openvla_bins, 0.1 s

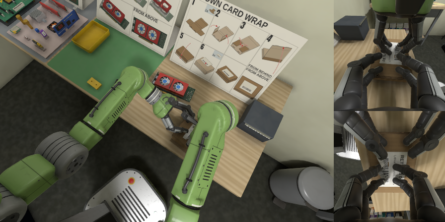R 118 102 672, -1 35 94, 59 -75 29, 19, tips 19 -20 147, 18 15 146, -18 15 146, -18 -18 145. L 73 52 680, 72 63 28, -56 77 -29, 30, tips 18 23 147, 18 -23 147, -18 -23 147, -18 23 147. Base. Camera 717, 2 -35 -94

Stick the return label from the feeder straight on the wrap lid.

127 129 127 128 128 128 40 128 128 128 128 128 128 128 128 128 128 128 128 128 128 128 128 128 128 60 128 128 128 128 128 128 128 128 128 128 128 128 128 128 128
